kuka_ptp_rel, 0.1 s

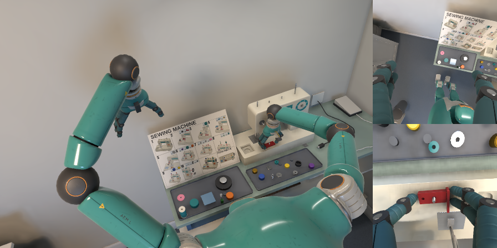R joints 68 60 -59 72 79 -77 -63, 571 -353 77, 10 1 -99, 2 100 1, 58, tips 0 -40 145, 12 34 146, -12 35 146. L joints 150 70 -91 83 -62 110 -36, 423 230 602, 27 6 -96, 14 -99 -2, 126, tips 0 75 145, 12 -74 147, -12 -74 147. Torso joints 473. Base. Camera -270 200 1136, 75 -13 -65, -31 -94 -17

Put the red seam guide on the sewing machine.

R: GRIP(59.0)
R: SET_index({index_x 0.0, index_y 1.5, index_z 0.7})
